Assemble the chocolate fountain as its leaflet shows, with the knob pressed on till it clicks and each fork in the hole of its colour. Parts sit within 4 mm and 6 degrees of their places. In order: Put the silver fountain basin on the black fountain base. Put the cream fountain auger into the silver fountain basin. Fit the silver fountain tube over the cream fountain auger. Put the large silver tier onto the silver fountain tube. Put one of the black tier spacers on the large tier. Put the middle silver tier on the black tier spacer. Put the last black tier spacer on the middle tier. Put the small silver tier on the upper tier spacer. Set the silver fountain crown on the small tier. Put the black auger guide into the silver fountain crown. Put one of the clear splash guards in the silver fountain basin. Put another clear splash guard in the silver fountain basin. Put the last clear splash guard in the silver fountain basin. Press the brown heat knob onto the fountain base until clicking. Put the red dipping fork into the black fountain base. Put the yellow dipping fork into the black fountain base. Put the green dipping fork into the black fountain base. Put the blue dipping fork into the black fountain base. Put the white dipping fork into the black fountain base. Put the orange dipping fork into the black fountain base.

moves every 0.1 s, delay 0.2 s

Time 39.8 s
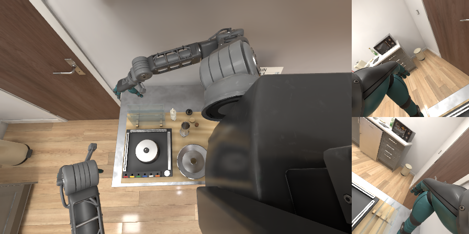C570 R441674340500600500400500496096t515488623i521606624m504606625r487607622e552610362 L413652248499600500600501504096t515512623i521394624m504394625r487393622e468614162 E408570

hold
R500499500499500500500
R499499499497500500500
R499497498493500500500
R499495496490500500500
R499493495487500499500
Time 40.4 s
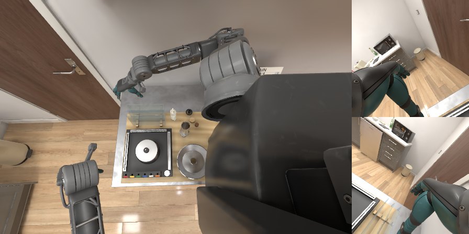C570 R441674340500600497400500496096t515488623i521606624m504606625r487607622e552610362 L413652248499600500600501504096t515512623i521394624m504394625r487393622e468614162 E408570

R500491493484499499500
R500488491482499500500
R502487490481500500500
R502486488481500499500
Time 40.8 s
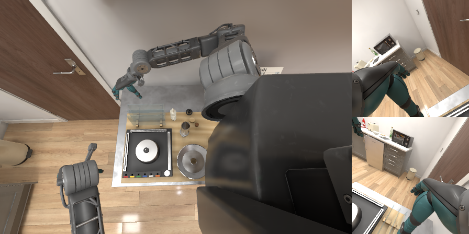C570 R440670337501597476400500496096t515488623i521606624m504606625r487607622e552607364 L413652248499600500600501504096t515512623i521394624m504394625r487393622e468614162 E408570

R503486488482500499500e503502498
R504485487482500500500
R505485486481499499500
R505484485481499499500
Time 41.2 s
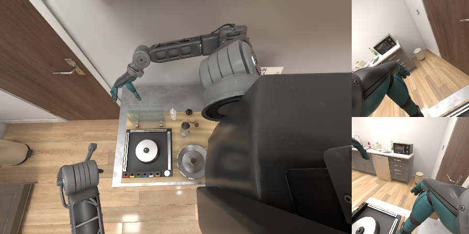C570 R441664331502587451400500496096t515488623i521606624m504606625r487607622e553607364 L413652248499600500600501504096t515512623i521394624m504394625r487393622e468614162 E408570

R505483484482500500500
R506482483482500500500
R507482482482500499500
R507482483482500499500
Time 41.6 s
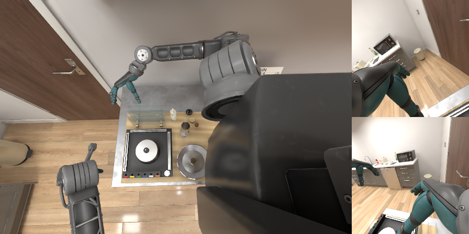C570 R444656323502570429400500496096t515488623i521606624m504606625r487607622e556612360 L414652248499600500600500504096t515512623i521394624m504394625r487393622e468614162 E408570

R507482482482500500500
R507483483483499500500
R506485484485499500500e505507490
R505489488489500500500
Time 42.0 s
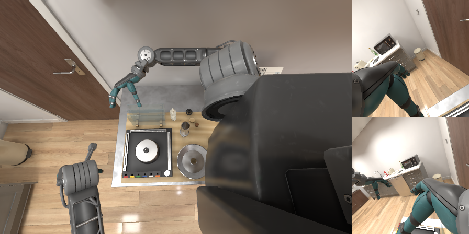C570 R447646314503546411400500496096t515488623i521606624m504606625r487607622e559619352 L414652248500600500600500504096t515512623i521394624m504394625r487393622e468614162 E408570

R503493492493500499500
R502496496496500499500
hold
hold
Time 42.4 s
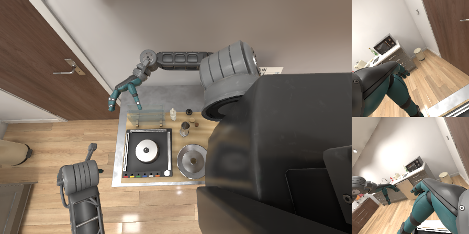C570 R449642310504535406400500496096t515488623i521606624m504606625r487607622e560620350 L414652248499600500600500504096t515512623i521394624m504394625r487393622e468614162 E408570

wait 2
B497500495
B493500487
B488500479
B482500471
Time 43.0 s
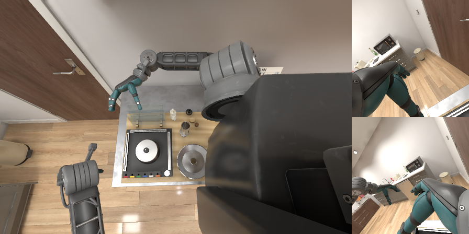C570 R449642310503535406400500497096t515488623i521606624m504606625r487607622e561620350 L414652248499600500600501503096t515512623i521394624m504394625r487393622e469614162 E408570

B477499463
B472498455
B468497448
B463496442
